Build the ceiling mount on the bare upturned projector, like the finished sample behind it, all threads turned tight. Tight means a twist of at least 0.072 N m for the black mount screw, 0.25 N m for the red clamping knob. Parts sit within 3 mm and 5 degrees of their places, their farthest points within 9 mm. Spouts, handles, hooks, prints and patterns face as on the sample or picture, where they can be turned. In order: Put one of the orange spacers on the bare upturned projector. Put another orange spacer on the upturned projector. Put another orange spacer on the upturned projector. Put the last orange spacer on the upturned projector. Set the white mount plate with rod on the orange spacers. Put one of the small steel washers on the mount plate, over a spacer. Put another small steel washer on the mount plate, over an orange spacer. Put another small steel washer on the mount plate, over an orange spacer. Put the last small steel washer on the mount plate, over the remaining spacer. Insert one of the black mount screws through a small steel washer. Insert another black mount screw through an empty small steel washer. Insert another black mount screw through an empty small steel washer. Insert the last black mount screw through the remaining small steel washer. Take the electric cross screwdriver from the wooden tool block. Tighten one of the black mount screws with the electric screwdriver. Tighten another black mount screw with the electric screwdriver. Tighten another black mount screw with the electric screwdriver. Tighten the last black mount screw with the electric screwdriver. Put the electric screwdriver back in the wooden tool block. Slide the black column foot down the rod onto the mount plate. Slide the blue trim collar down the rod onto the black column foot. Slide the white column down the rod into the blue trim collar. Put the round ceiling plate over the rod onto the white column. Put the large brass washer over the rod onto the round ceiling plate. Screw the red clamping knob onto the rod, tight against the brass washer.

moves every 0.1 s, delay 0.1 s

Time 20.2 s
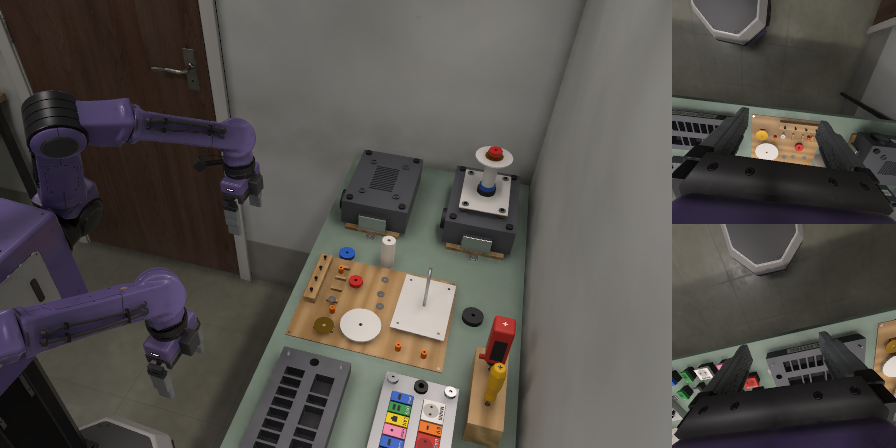C542 R426725402500600500533500594094e372640346 L446710494500600500533500594094e381623452

hold
R500497500 L500497500
R500491500e500491500 L500491500e500491500
R500481500e500482500 L500481500e500482500
R500472500e499473500 L500472500e499474500
R499467500e499470500 L499466500e498470500
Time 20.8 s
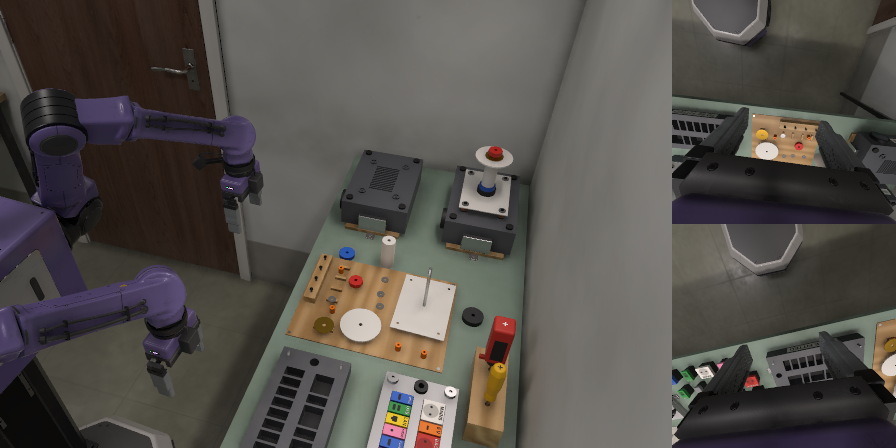C542 R427723402500600500533500594094e371638346 L446708494500600500533500594094e381621452

R499466500e499469499 L499465500e498470500
R499467500e499469499 L500467500e499470500
R500469500e500470500 L500470500e500470500
R500474500e501471500 L500474500e502471500
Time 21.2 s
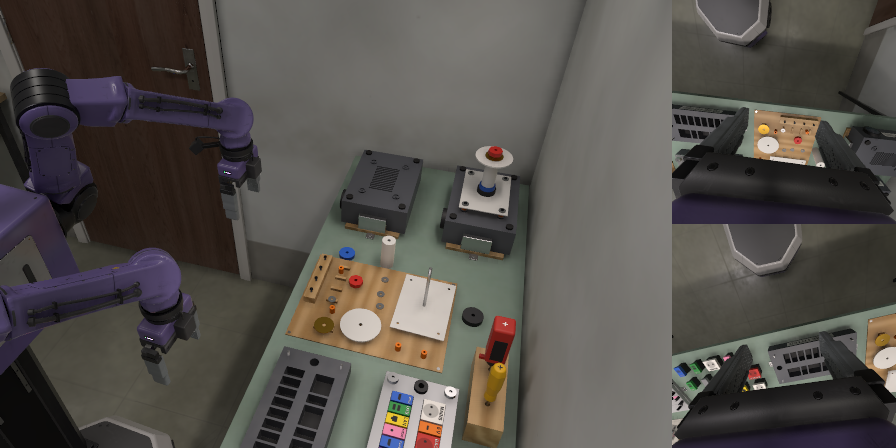C542 R426713402500600500533500594094e371629346 L446697494500600500533500594094e380612452

R500481500e502476501 L500481500e503475500
hold
hold
hold
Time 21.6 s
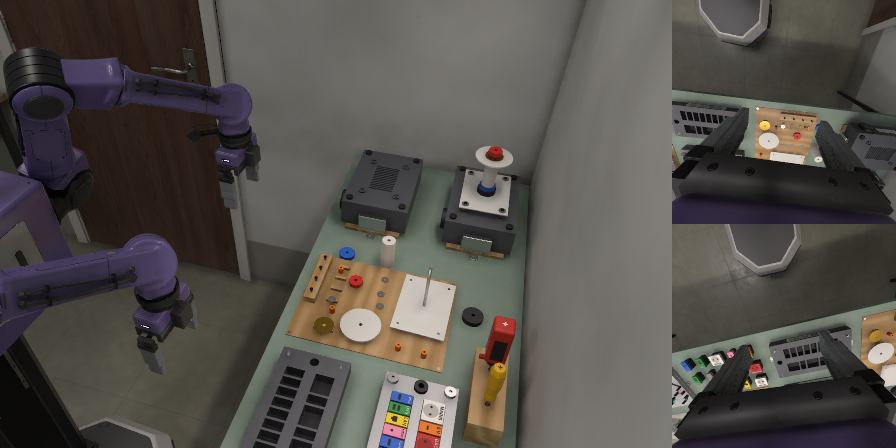C542 R426706402500600500533500594094e371621346 L446691494500600500533500594094e381604452

hold
hold
hold
B500500503
B501500508
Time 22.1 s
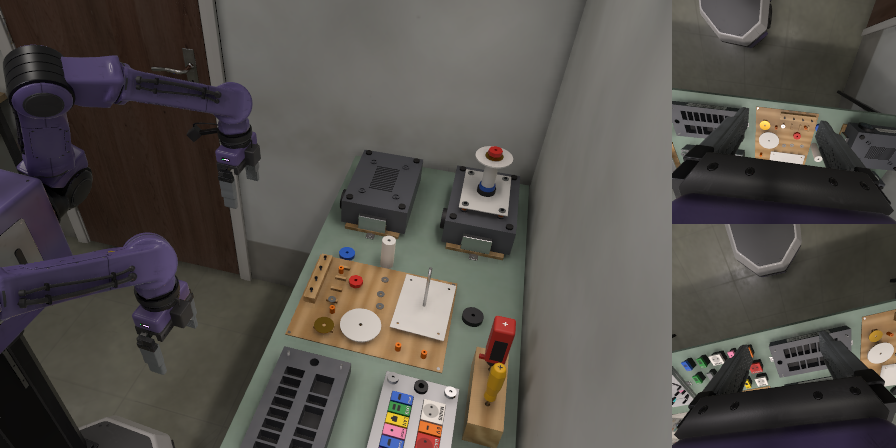C542 R426706402500600500533500594094e371620346 L446690494500600500533500594094e381603452

B501500516
B501500523
L500500501 B502500529
B503500534
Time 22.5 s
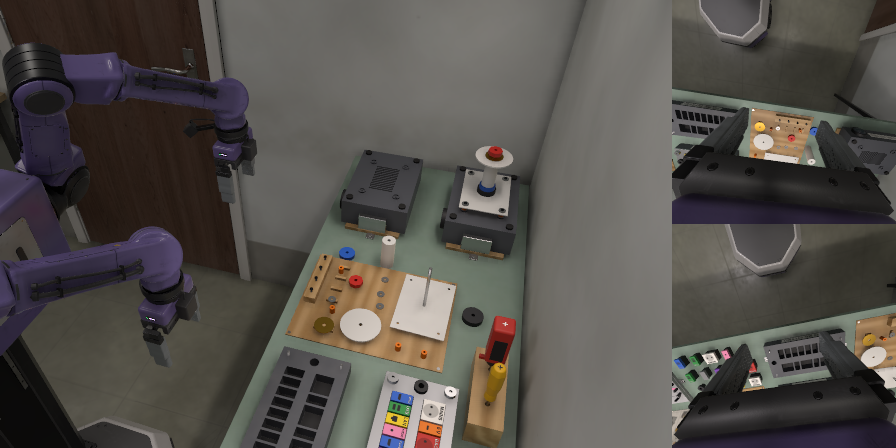C542 R428706407500600500528500596094e375620348 L443690500500600500528500596094e380603454

R500500501 L499500501 B503500540
B503500546
B503500552
B504500557
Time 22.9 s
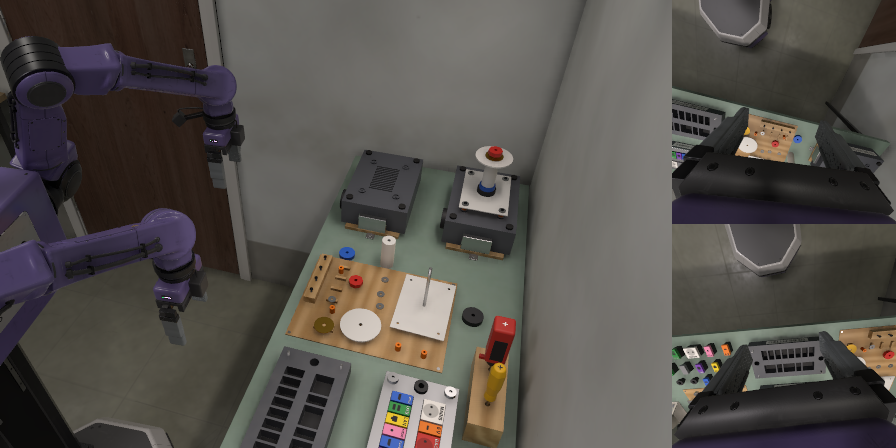C542 R430706419500600500517500599094e384620354 L434690513500600500517500599094e377603460

L499500501 B504500562
R500499501 B504500566
B504500571
B505500574
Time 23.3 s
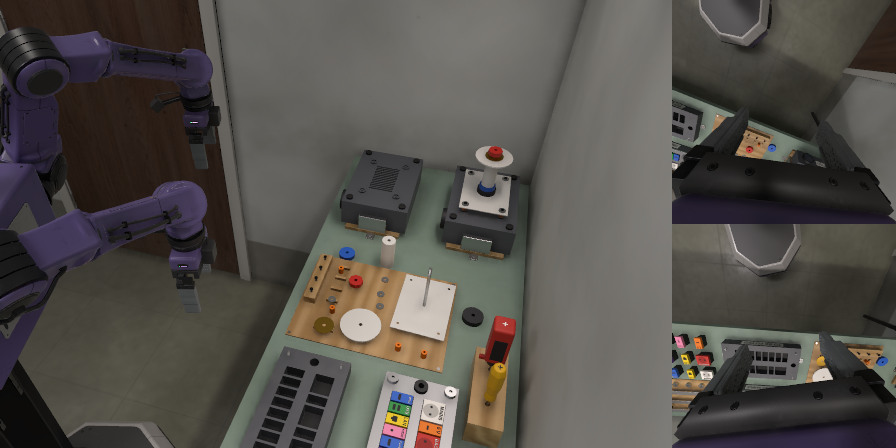C542 R430706439500600500499500600094e396621365 L417690532500600500499500600094e371603469

B506500578
L499500501 B506500581
B506500585
B506501587
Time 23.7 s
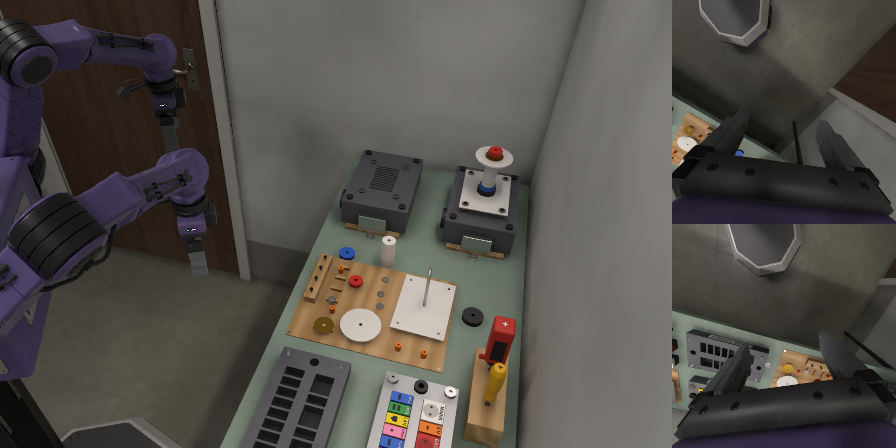C542 R426706462500600500476500597094e409621383 L392690550500600500476500597094e362603478

R499500500 B506501588
B506501589
B506501590
B506501591
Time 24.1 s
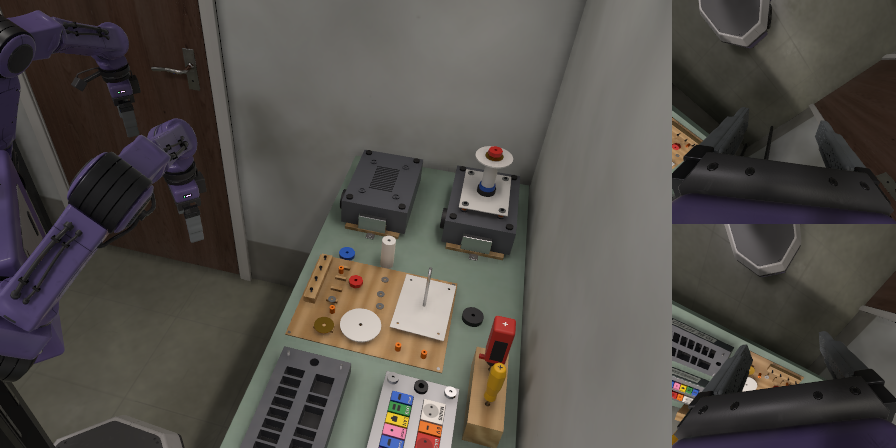C542 R415706487500600500453500588094e419621405 L360690563500600500453500588094e350603486

B506501590
B506501590
B506501589
B506501587
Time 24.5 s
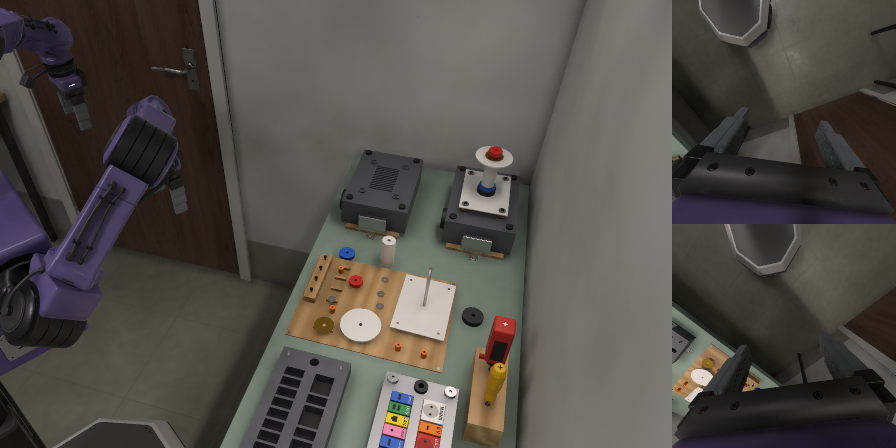C542 R398706508500600500431500573094e423621430 L326690568500600500432500573094e335603490

B505501585
B505501582
B505501580
B505501576
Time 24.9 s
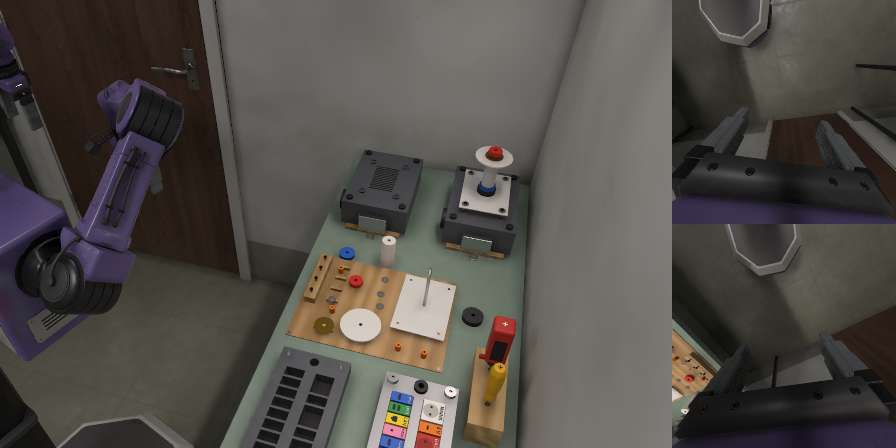C542 R378706523500600500416500554094e420621454 L293690563500600500416500554094e320603490

B505501572
B505501568
L501499500 B504501564
B503501559
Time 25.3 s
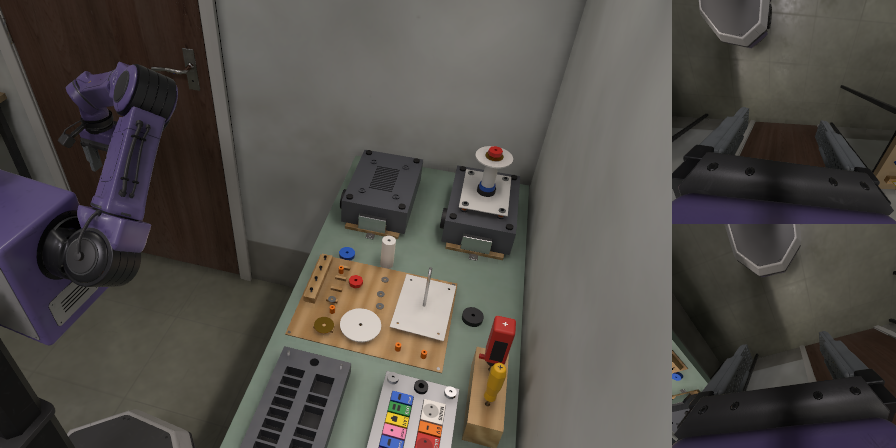C542 R358706532500600500407500536094e413621473 L266690554500600500407500536094e308603488

B503501554
B503501549
L501500500 B503501543
R501500500 B503501537
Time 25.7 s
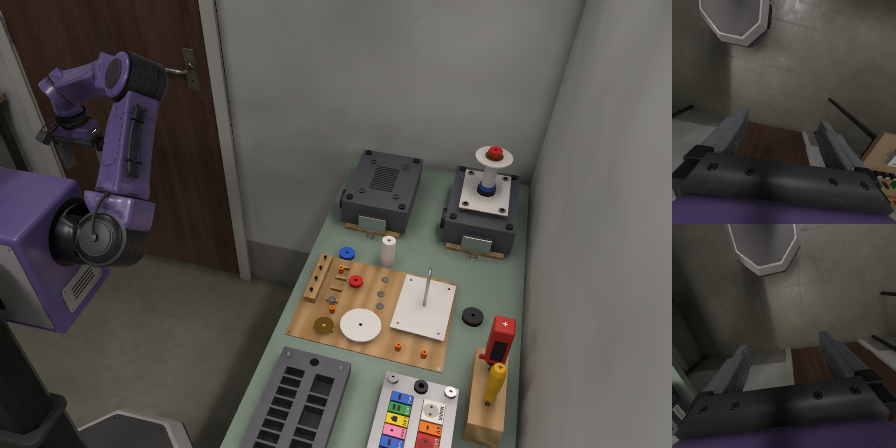C542 R342706535500600500402500521094e406621487 L249690544500600500402500521094e299603485

B502501531
B501501525
L501499500 B501501519
R501499499 B501501513
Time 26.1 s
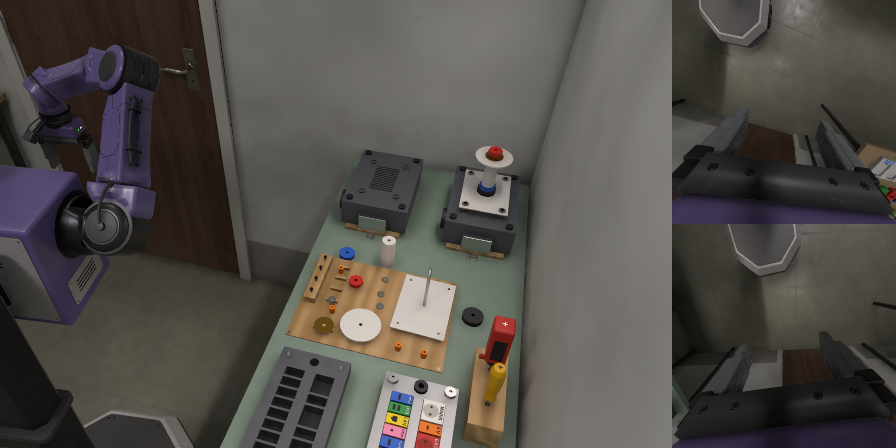C542 R334706537500600500401500513094e400621494 L240690537500600500401500513094e295603482

R502500500 L501500501
B500501499
B502501493
B505501486
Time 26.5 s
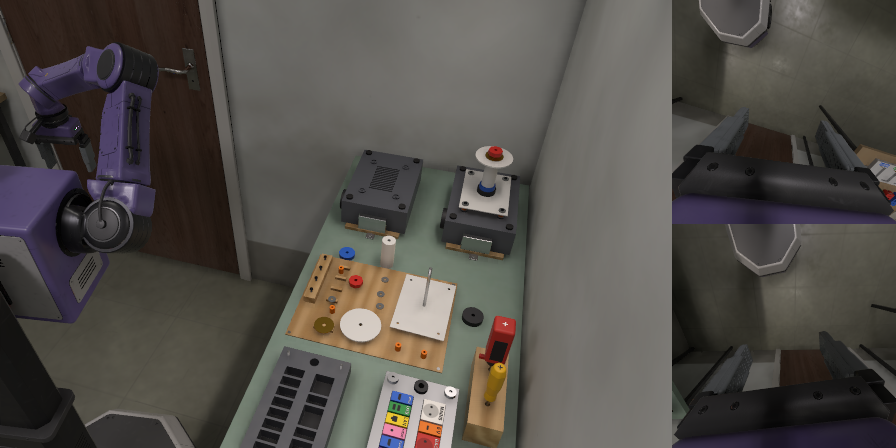C542 R332706537500600500401500511094e399620495 L238690536500600500401500512094e294603481

B507500477
L501500502 B509500469
B512500463
B514500458
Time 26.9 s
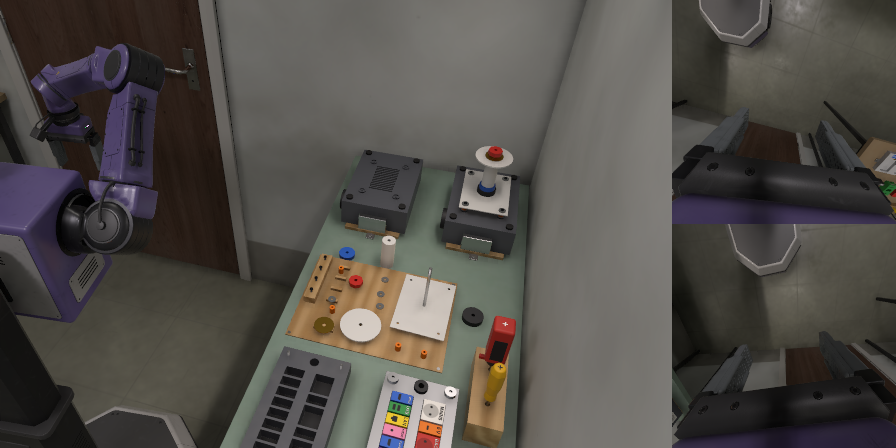C542 R339706540500600500402500518094e403620495 L245690545500600500402500518094e297603486

R501500500 B516500451
L501500501 B518500444
R501500500 B520499438
L502500501 B521499431
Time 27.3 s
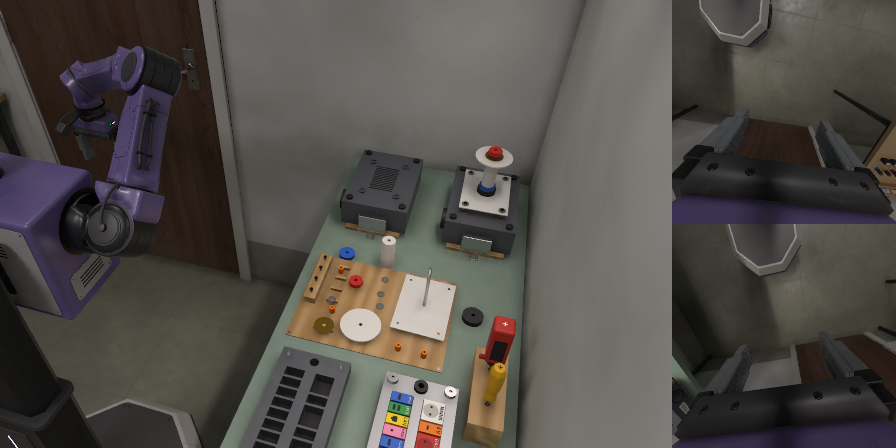C542 R354706545500600500405500530094e411620492 L262690562500600500405500530094e305603497

B523499427
B525498423
B526498417
R501500500 B527498413
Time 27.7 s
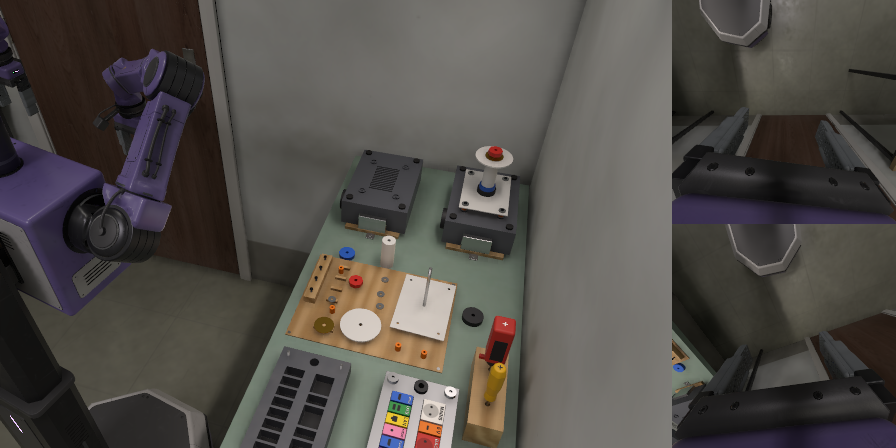C542 R378706548500600500412500548094e423620486 L291690583500600500412500548094e319603510

B528497411
L501499499 B530497408
B530497406
B531497406
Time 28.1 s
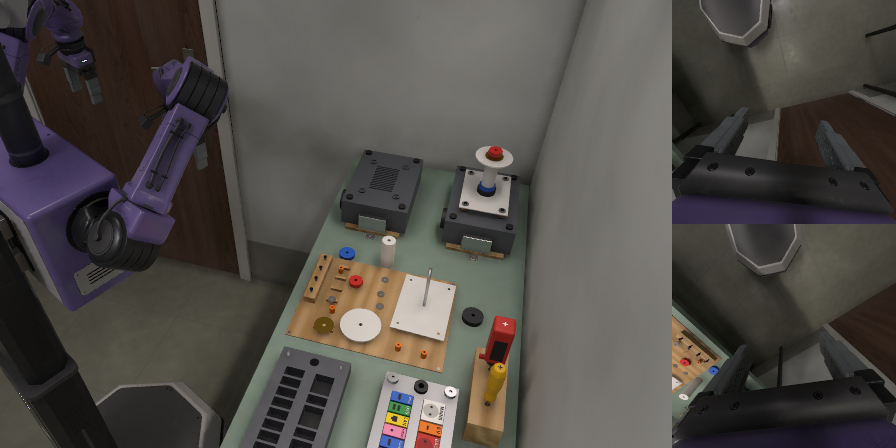C542 R407706546500600500426500567094e436620475 L331690601500600500426500567094e341603523

R501500499 L501500499 B531496404
B532496405
B531496406
B531496409
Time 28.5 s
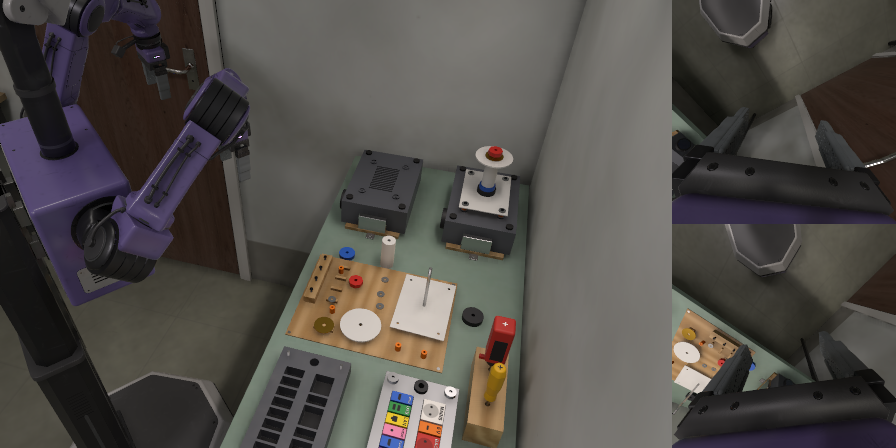C542 R438706536500600500446500584094e447620460 L378690608500600500446500584094e367603530

B531496410
R499499499 B531496413
B530496415
B529496418
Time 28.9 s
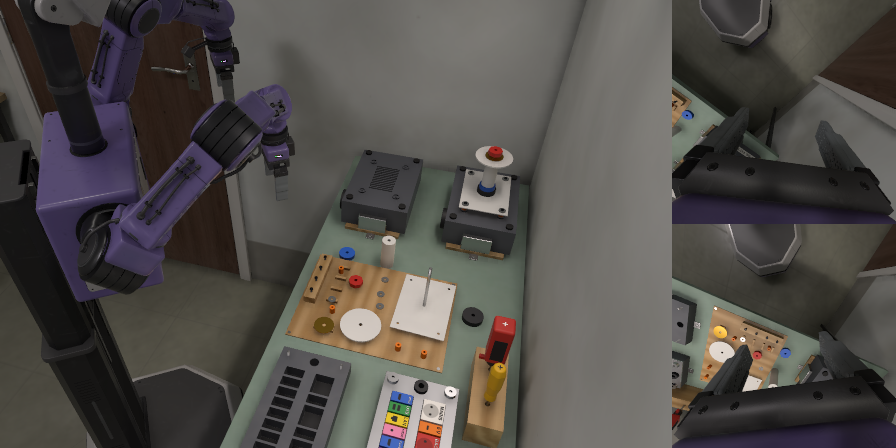C542 R465706518500600500470500595094e454620442 L426691603500600500470500595094e395603531

B528497422
B526497426
B525497429
B524497431
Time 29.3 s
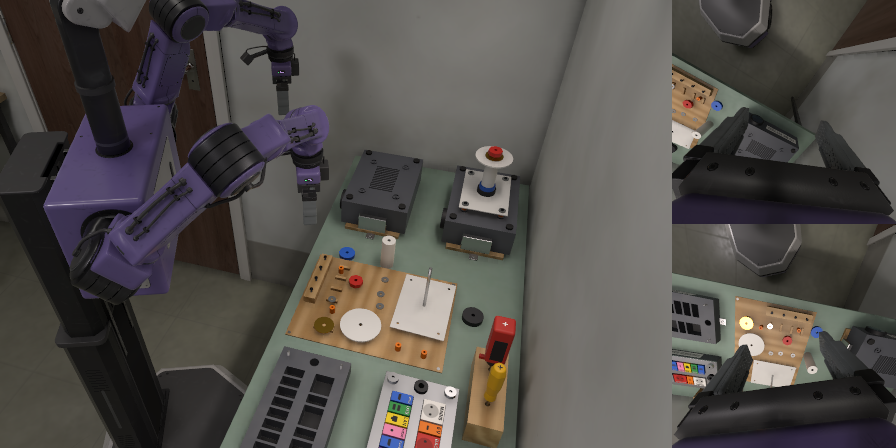C542 R484706497500600500492500600094e456620425 L466691589500600500493500600094e419603525

L499499500 B522497437
R500500500 B520497441
B519497446
B517498451
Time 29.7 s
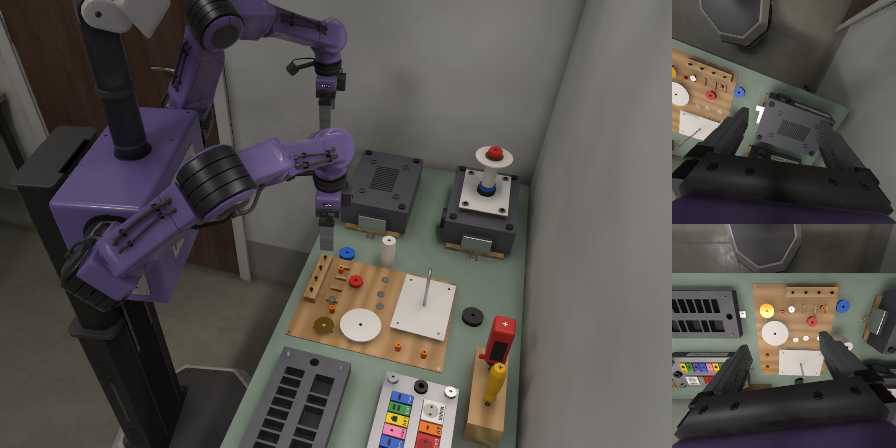C542 R495706477500600500511500599094e454620411 L495690571500600500511500599094e438603517

B515498458
L499500501 B513498463
R499499501 B511498468
B509498475
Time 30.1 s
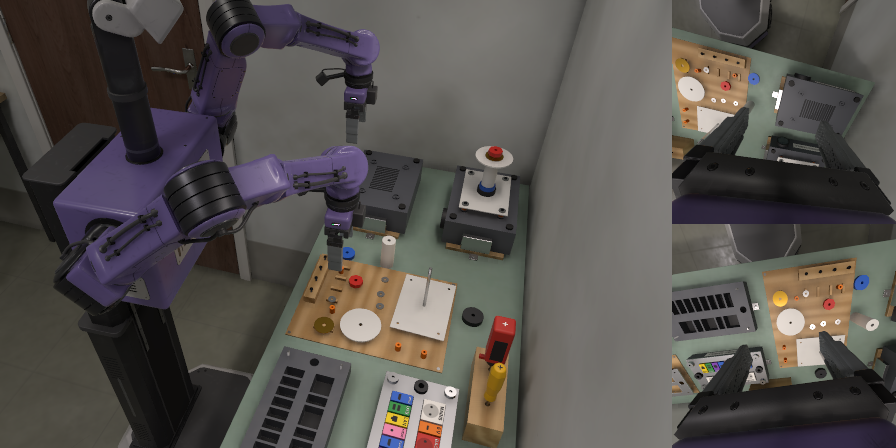C542 R501706463500600500523500597094e452620402 L512690556500600500523500597094e450603509

L498500501 B506498481
B504498487
R499500502 L498500502
hold
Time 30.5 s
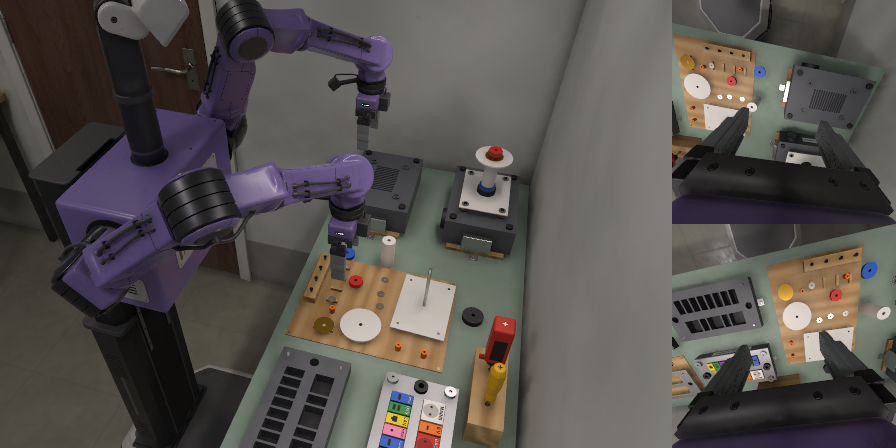C542 R503706457500600500528500596094e451620399 L518690550500600500528500596094e454603505

hold
hold
hold
hold
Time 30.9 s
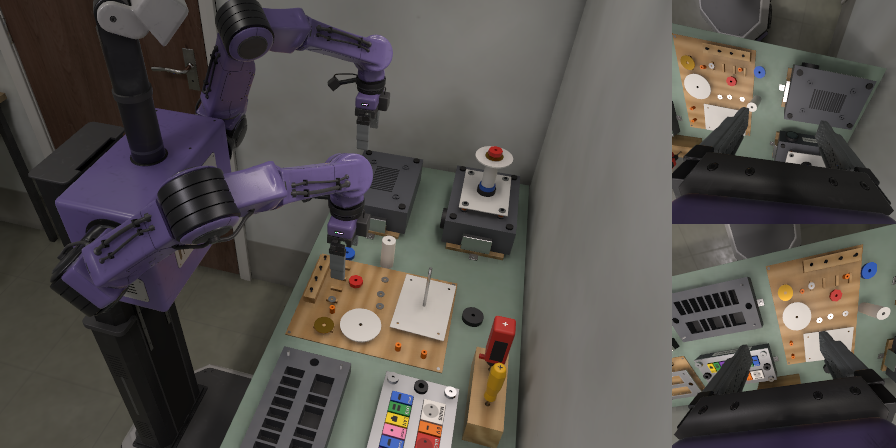C542 R503706458500600500528500596094e451621399 L517690551500600500528500596094e454603505

hold
hold
hold
R495497488500501500500 L497511494500500500460 B500500500
R489493475500502500500 L495523486500500500460
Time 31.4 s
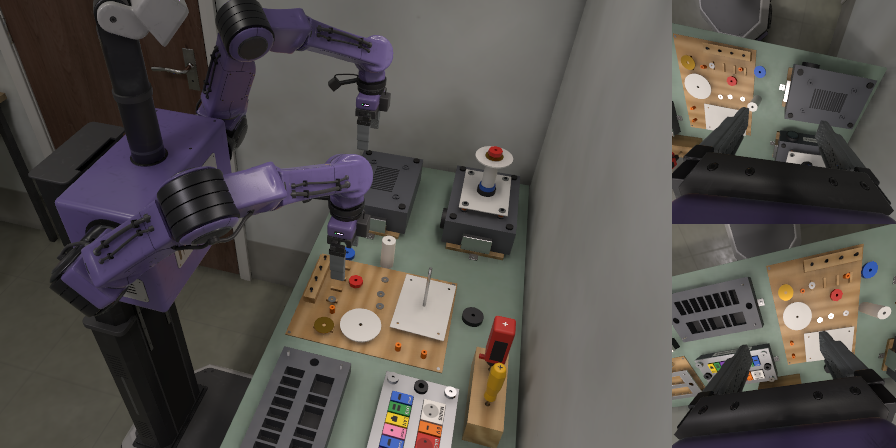C542 R503706457500600500528500596094e451621399 L518690550500600500528500596094e455603505

R482488458500504500500 L491539477500500500460
R477485447500505500500e468484457 L488550470500500500468
R474483439500506500500e461484453 L485558465e507505494
R472483436500506500500e456486452 L484562464e510505498
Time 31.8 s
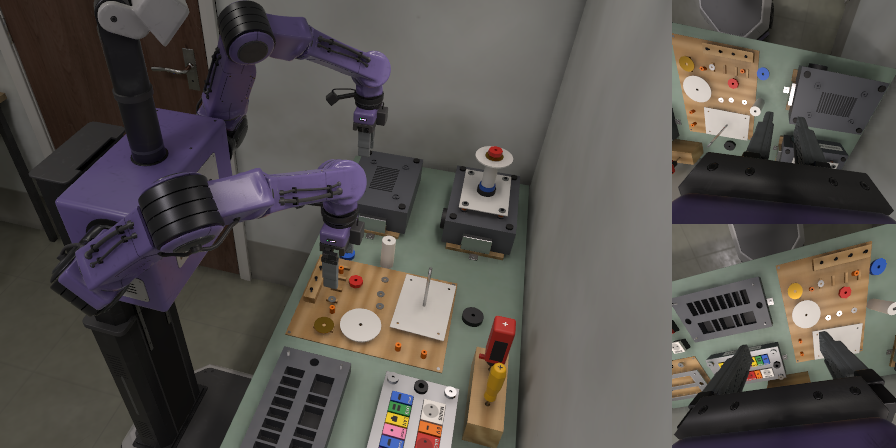C542 R499703448501600500531500595094e445617390 L516700545500600500528500596022e455604503

R471483435500506501500e452490452 L484563464e513503507
R470482435500506501500 L485564464e519506507
R470482435500506501500 L485563463e524509506
R470482435499507501500 L485563463e530514502
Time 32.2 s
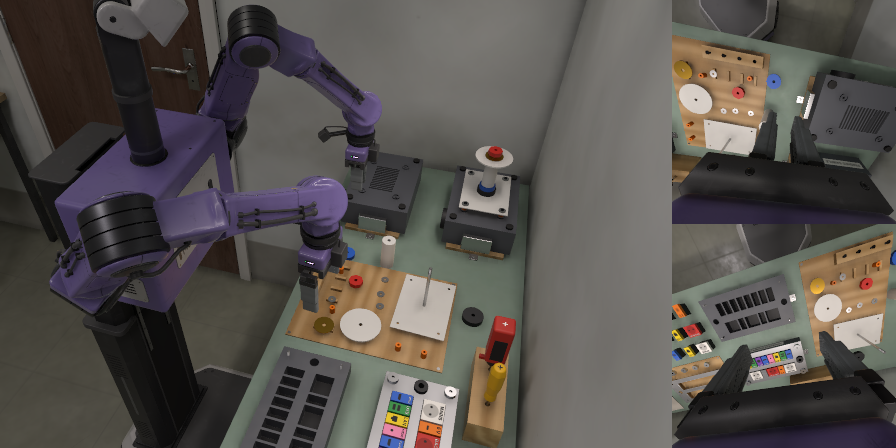C542 R490698428501600500537499593094e431614375 L511719534500600500528500596022e459606503

R471482434499506501500e447515452 L485563463
R471482435499506501500e449528447 L484563463500499500500
R471482434500506501500e451542444 L485563464
R471482434499507501500e452550447 L486560465
